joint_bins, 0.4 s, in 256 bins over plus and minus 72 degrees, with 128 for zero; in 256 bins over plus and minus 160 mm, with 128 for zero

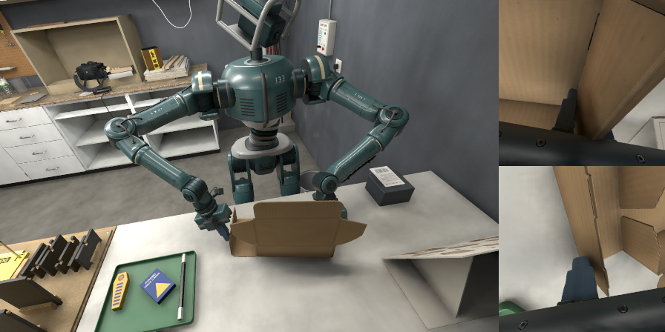R joints 88 57 -118 110 -102 40 -111, 440 -206 52, 22 32 -92, 19 91 36, 0. L joints 75 33 -105 98 -132 64 -112, 506 131 22, 40 2 -92, 19 98 10, 16. Torso joints 477. Base. Camera 926 -128 711, -79 4 -61, 13 99 -10

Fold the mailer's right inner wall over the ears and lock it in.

124 127 128 125 125 125 129 1 128 128 128 128 128 128 128 26 128 128 128 128
